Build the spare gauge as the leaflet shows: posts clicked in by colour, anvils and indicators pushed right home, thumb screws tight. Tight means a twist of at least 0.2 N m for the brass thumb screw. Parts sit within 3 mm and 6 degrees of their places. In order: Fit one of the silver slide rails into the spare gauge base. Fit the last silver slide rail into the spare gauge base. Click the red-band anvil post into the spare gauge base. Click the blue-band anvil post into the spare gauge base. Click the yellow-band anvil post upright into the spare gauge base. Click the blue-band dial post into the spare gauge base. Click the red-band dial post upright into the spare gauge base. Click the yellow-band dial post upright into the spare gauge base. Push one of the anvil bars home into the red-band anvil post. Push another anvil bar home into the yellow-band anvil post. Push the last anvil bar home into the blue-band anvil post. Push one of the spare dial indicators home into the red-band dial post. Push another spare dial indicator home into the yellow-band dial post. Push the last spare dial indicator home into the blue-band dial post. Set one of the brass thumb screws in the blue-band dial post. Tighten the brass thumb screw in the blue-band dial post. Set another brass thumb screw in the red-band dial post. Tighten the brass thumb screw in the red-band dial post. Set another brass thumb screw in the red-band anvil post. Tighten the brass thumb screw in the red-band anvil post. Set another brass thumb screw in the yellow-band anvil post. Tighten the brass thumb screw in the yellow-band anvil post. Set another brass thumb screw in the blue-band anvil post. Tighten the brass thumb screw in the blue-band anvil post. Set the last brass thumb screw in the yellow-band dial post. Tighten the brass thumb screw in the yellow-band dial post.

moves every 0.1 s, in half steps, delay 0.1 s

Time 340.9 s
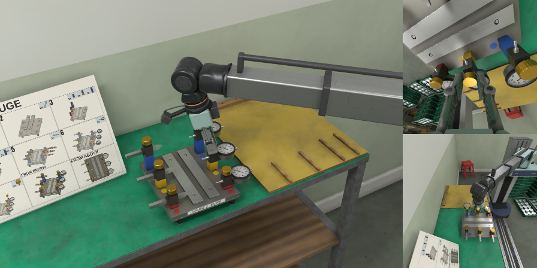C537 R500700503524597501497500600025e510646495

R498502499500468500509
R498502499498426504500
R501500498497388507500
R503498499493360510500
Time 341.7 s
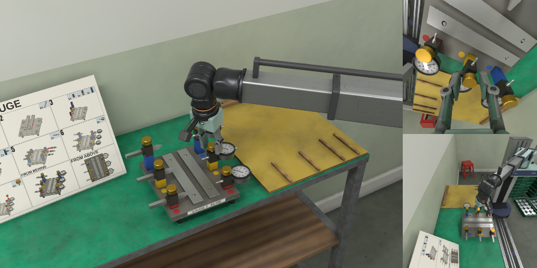C537 R500701502508599514412500547034e519645488

R502500501487342501500
R501500503487342499500
R499500502488342497500
R500500500490342493500
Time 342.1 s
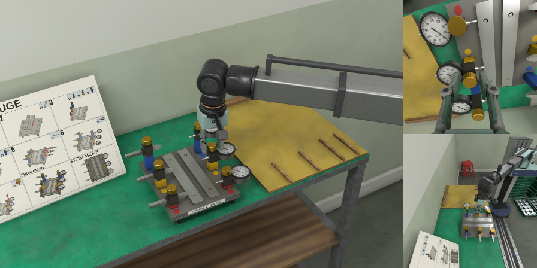C537 R501701502497600509407500463034e526645490

R500502500491342491500
R499502502494342489500
R499502502496342489500
R500500500500342491500
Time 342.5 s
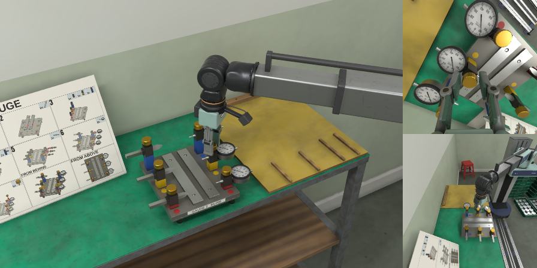C537 R501701503497600501469500405034e527645495

R500500500500342496500
R501500498501342498500
R500500500501342498500
R500500500500342500500
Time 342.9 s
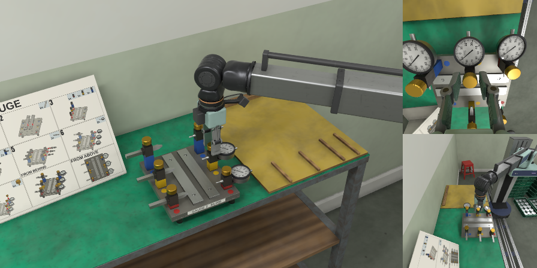C537 R501701503500600500553500415034e525645496

R500500500500342500500
R500500500500342500500
R500500500500342500500
R500500500500342500500
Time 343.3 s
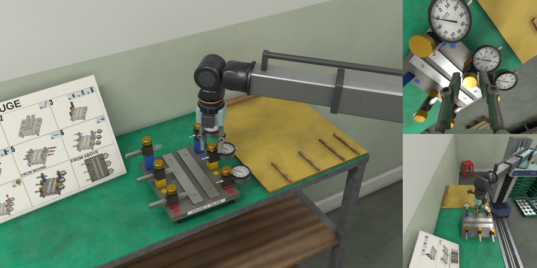C537 R501701503500600500599500486034e524645496

R500500500500342500500
R500500500500344500500
R500500500500354500466
hold
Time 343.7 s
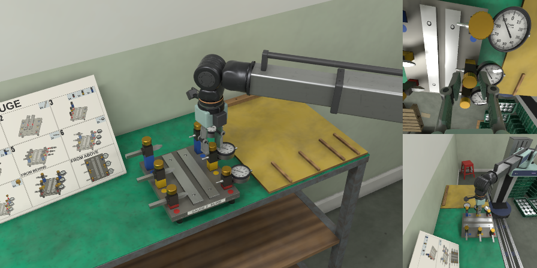C537 R501701503500600500575500566034e524645496

R500500500500470500500
R500500500500548500500
R500500500500606500500
R500500500500642500500
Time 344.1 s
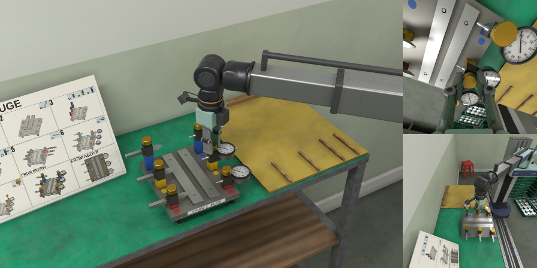C537 R501701503500600500564500577024e524645495

R500500500500656500500
R500500500500662500500
R500500500500662500500
R500500500500662500500
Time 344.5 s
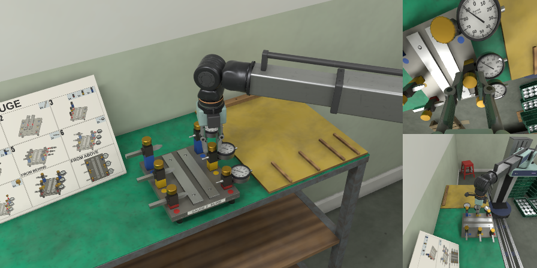C537 R501701503500600500600500503024e524645496

R500500500500662500500
R500500500500662500500
R500500500500662500500
R500500500500662500500
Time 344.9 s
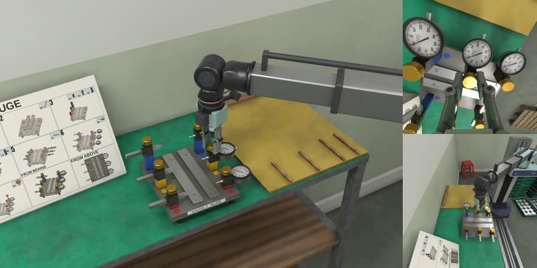C537 R501701503500600500565500424024e525645496

R500500500500662500500
R498500499500662500500
R498500499500662500500
R500500500500662500500
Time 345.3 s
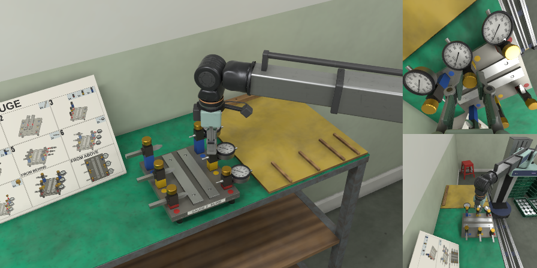C537 R501701503500600500481500402024e525645496

R500500500500662500500
R500500500500662500500
R500500500500662500500
R500500500500662500500
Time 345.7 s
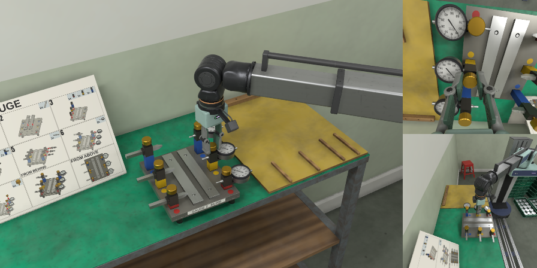C537 R501701503500600500412500453024e525645495

R500500500500662500500
R500500500500662500500
R500500500500662500500
R500500500500662500500
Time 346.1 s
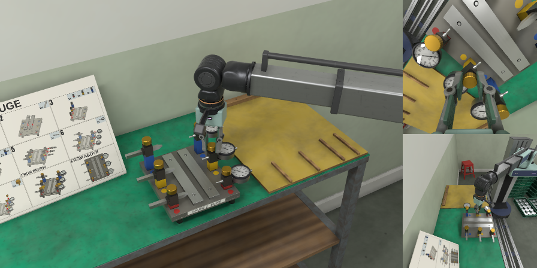C537 R501701503500600500408500540024e525645495

R500500500500662500500
R500500500500662500500
R500500500500654500500
R500500500500614500500
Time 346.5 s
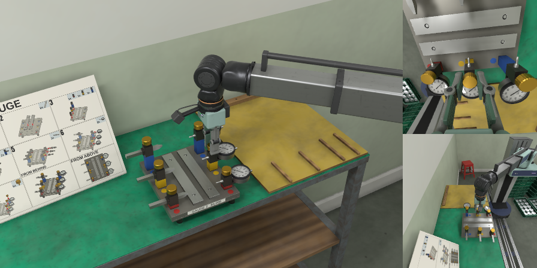C537 R501701503500600500473500596024e524645495

hold
hold
hold
hold
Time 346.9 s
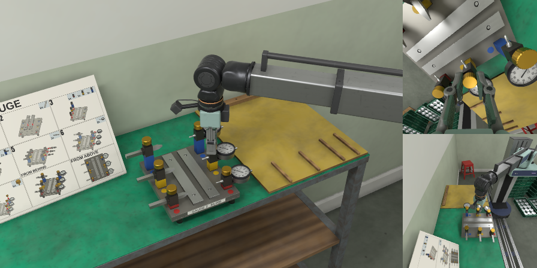C537 R501701503500600500511500599024e524645495

hold
R500500500500488500510
R500500500500468500509
R500500500500426500500
R500500500500386500500
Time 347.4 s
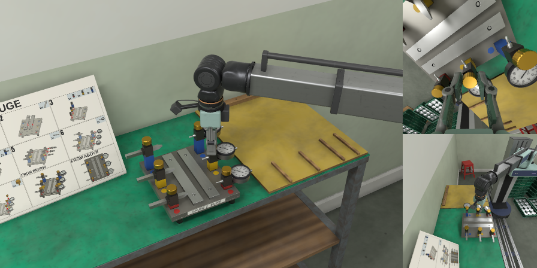C537 R501701503500600500506500600034e524645495

R500500500500356500500
R500500500500344500500
R500500500500340500500
R500500500500338500500
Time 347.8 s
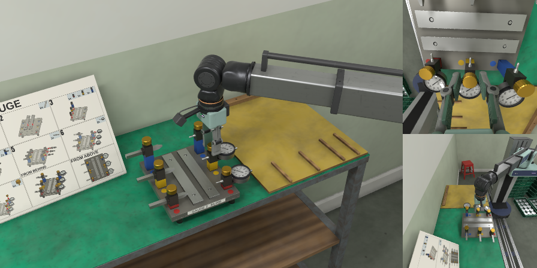C537 R501701503500600500441500581033e524645495

R500500500500338500500
R500500500500338500500
R500500500500338500500
R500500500500338500500
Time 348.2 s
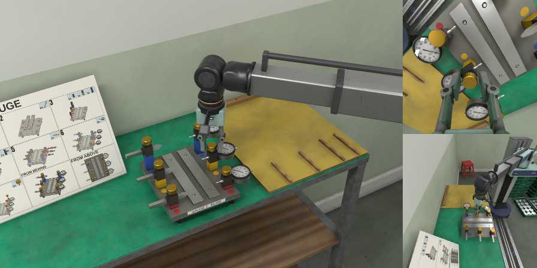C537 R501701503500600500400500505033e525645495

R500500500500338500500
R500500500500338500500
R500500500501338498500
R500500500501338498500
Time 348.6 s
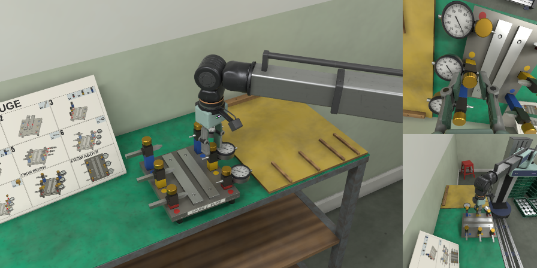C537 R501701503500600500433500425033e525645495

R500500500501338498500
R500500500500338500500
R500500500500338500500
R500500500500338500500
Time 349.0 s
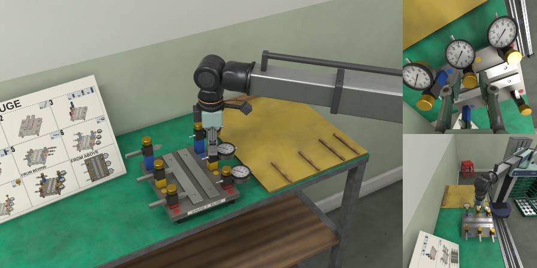C537 R501701503500600500516500401033e524645495

R500500500500338500500
R500500500500338500500
R500500500500338500500
R500500500500338500500
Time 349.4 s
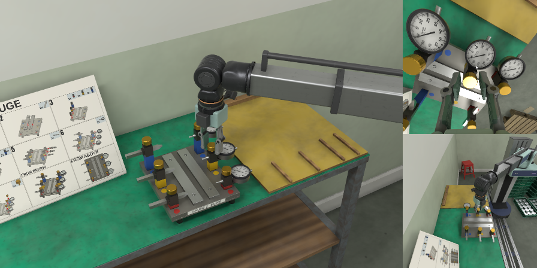C537 R501701503500600500587500451033e524645495

R500500500500338500500
R500500500500338500500
R500500500500338500500
R500500500500350500467
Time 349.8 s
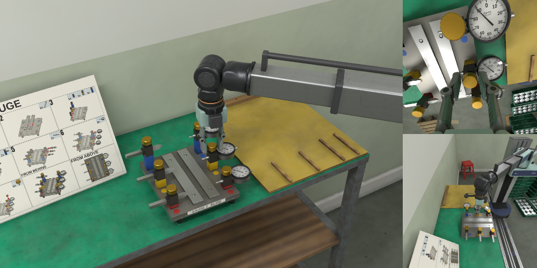C537 R501701503500600500593500538033e524645495

hold
R500500500500470500500
R500500500500548500500
R500500500500606500500
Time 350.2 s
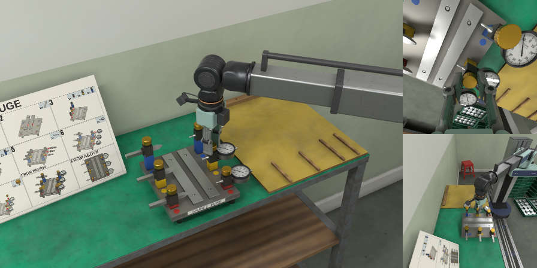C537 R501701503500600500553500585025e524645495

R500500500500642500500
R500500500500656500500
R500500500500660500500
R500500500500662500500
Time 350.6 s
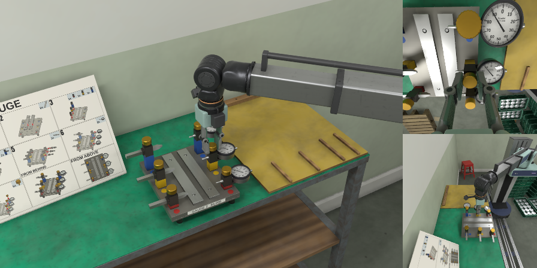C537 R501701503500600500594500535024e524645495

R500500500500662500500
R500500500500662500500
R500500500500662500500
R498500499500662500500
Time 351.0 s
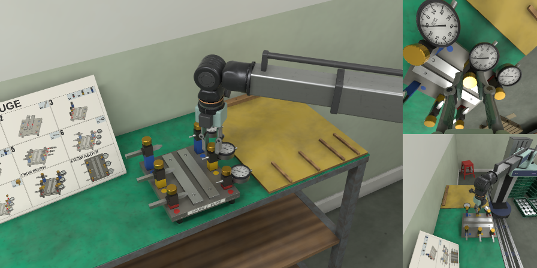C537 R501701503500600500586500449024e524645496

R498500499500662500500
R498500499500662500500
R498500499500662500500
R500500500500662500500
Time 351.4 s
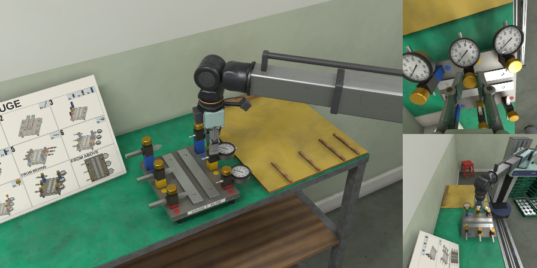C537 R501701503500600500514500401024e524645496

R500500500500662500500
R500500500500662500500
R500500500500662500500
R500500500500662500500
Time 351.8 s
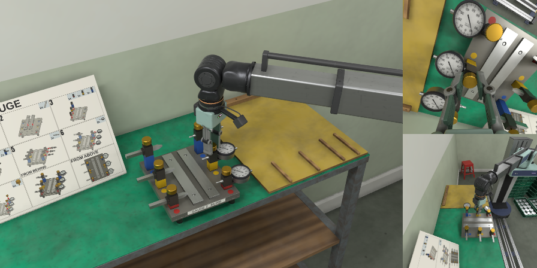C537 R501701503500600500432500427024e525645495

R500500500500662500500
R500500500500662500500
R500500500500662500500
R500500500500662500500
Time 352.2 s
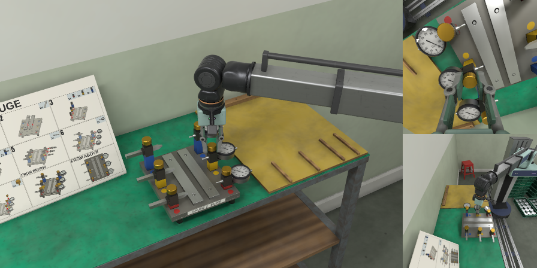C537 R501701503500600500400500507024e525645495

R500500500500662500500
R500500500500662500500
R500500500500662500500
R500500500500654500500
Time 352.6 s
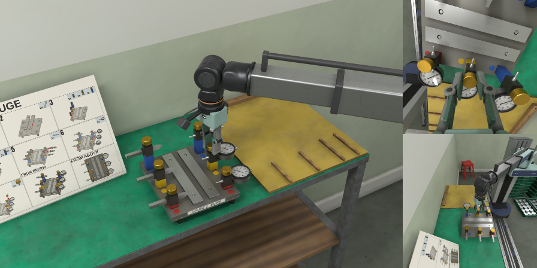C537 R501701503500600500443500582024e525645495

R500500500500614500500
hold
hold
hold
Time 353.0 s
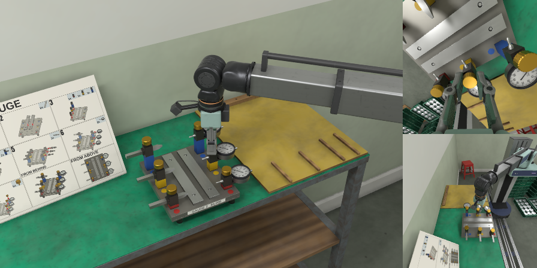C537 R501701503500600500509500600024e524645495

hold
hold
R500500500500486500510
R500500500500468500509
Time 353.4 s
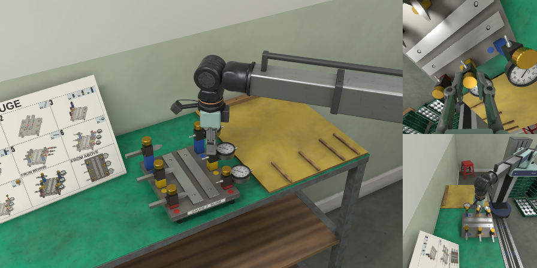C537 R501701503500600500512500599024e524645495

R500500500500426500500
R500500500500386500500
R500500500500356500500
R500500500500344500500
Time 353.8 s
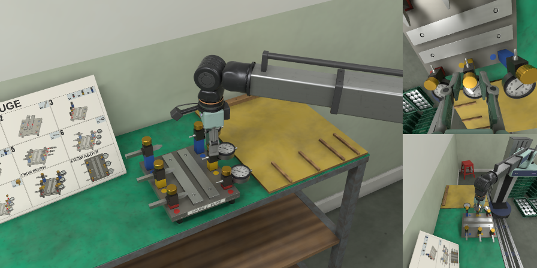C537 R501701503500600500470500595033e524645495

R500500500500340500500
R500500500500340500500
R500500500500338500500
R500500500500338500500
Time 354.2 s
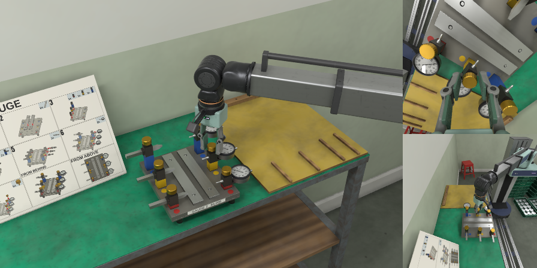C537 R501701503500600500408500538033e525645495

R500500500500338500500
R500500500500338500500
R500500500500338500500
R500500500500338500500
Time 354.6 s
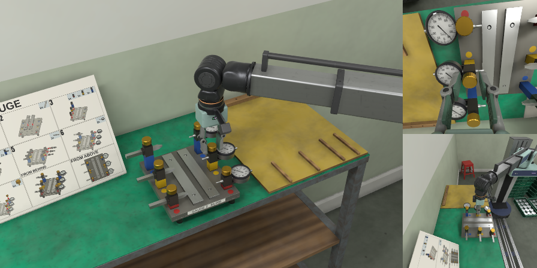C537 R501701503500600500412500452033e525645495

R500500500500338500500
R500500500500338500500
R500500500500338500500
R500500500500338500500
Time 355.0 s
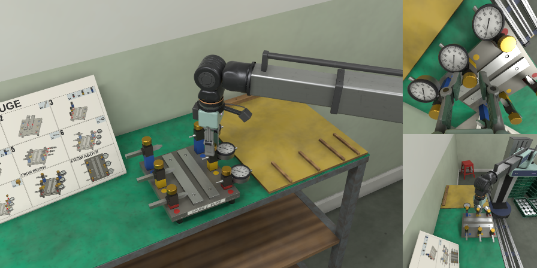C537 R501701503500600500483500401033e525645496

R500500500500338500500
R500500500502338501500
R500500500502338501500
R500500500502338501500
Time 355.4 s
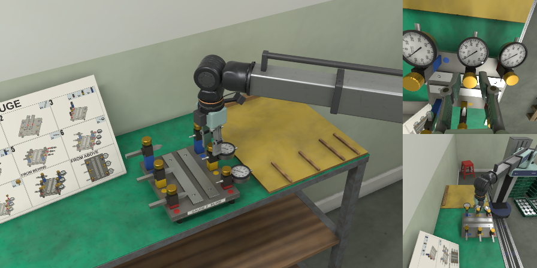C537 R501701503500600500566500425033e524645496

R500500500500338500500
R500500500500338500500
R500500500500338500500
R500500500500338500500
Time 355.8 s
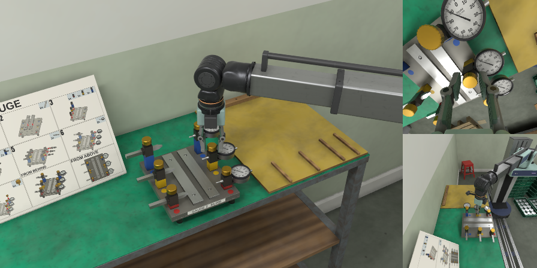C537 R501701503500600500600500505033e524645495

R500500500500338500500
R500500500500348500467
R500500500500402500500
R500500500500470500500
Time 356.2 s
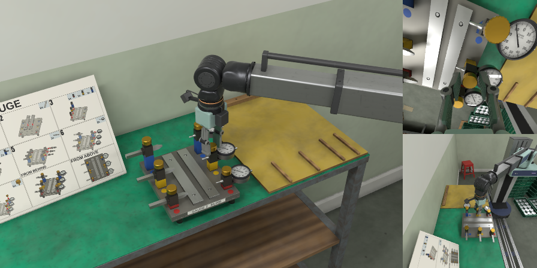C537 R501701503500600500561500579033e524645496

R500500500500550500500
R500500500500606500500
R500500500500642500500
R500500500500656500500
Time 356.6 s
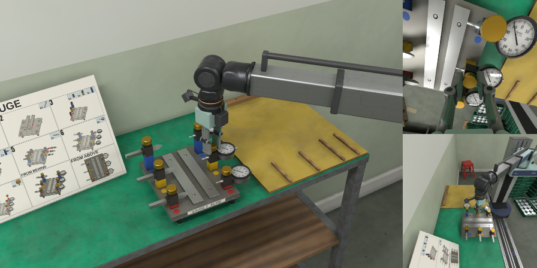C537 R501701503500600500578500563024e524645496

R500500500500660500500
R500500500500662500500
R500500500500662500500
R500500500500662500500
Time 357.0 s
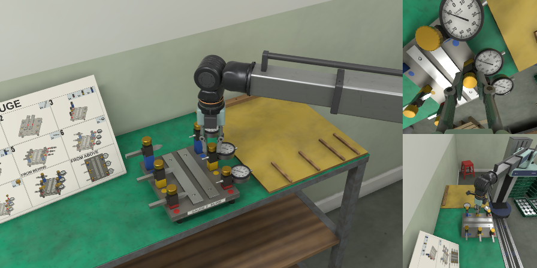C537 R501701503500600500598500480024e525645496

R500500500500662500500
R498500499500662500500
R498500499500662500500
R498500499500662500500
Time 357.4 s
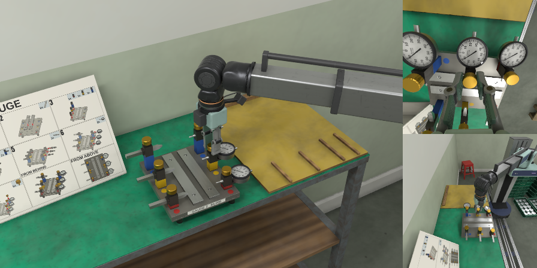C537 R501701503500600500546500411024e525645495

R500500500500662500500
R500500500500662500500
R500500500500662500500
R500500500500662500500
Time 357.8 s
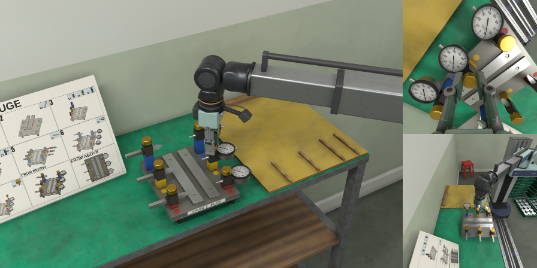C537 R501701503500600500460500408024e525645495

R500500500500662500500
R500500500500662500500
R500500500500662500500
R500500500500662500500
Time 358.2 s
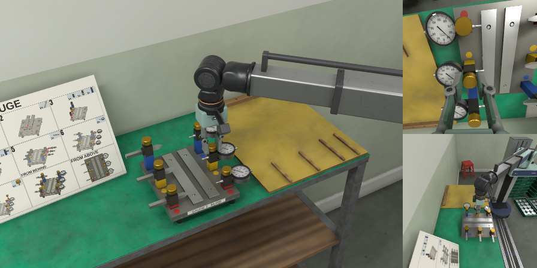C537 R501701503500600500403500474024e525645495

R500500500500662500500
R500500500500662500500
R500500500500662500500
R500500500500662500500
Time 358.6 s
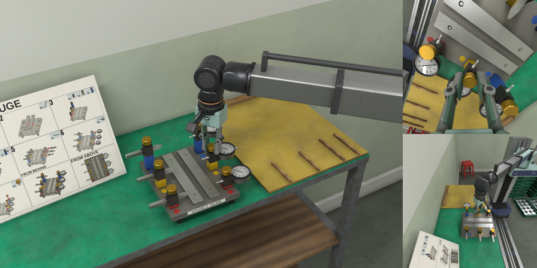C537 R501701503500600500419500559024e524645495

R500500500500662500500
R500500500500654500500
R500500500500612500500
R500500500500564500500
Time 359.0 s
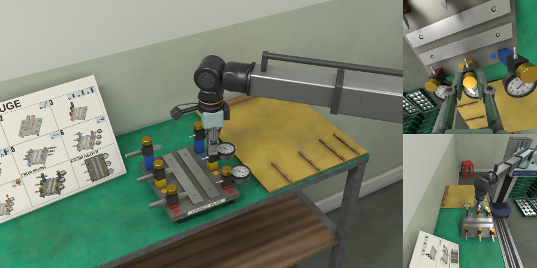C537 R501701503500600500493500600024e524645495

hold
hold
R500500500500502500500
hold
